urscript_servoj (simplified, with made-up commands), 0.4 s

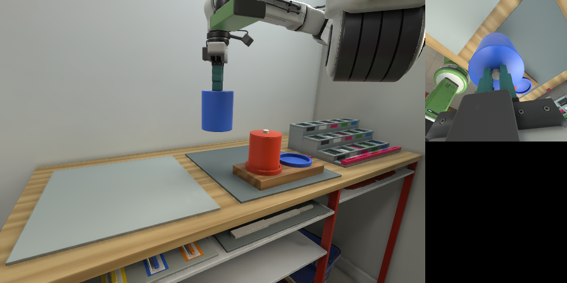R joints 44 104 -71 129 113 -96 28, 721 100 300, 0 0 -100, 87 -50 0, 16. Torso joints 457. Base. Camera 65 364 316, 90 -34 -26, -35 -94 2
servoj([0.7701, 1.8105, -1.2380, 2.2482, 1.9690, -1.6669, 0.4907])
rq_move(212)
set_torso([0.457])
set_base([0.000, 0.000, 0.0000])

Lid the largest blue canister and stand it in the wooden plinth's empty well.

servoj([1.0638, 1.8069, -1.1052, 2.3087, 2.0660, -1.7354, 0.2958])
rq_move(254)
set_base([0.000, 0.000, 0.0001])
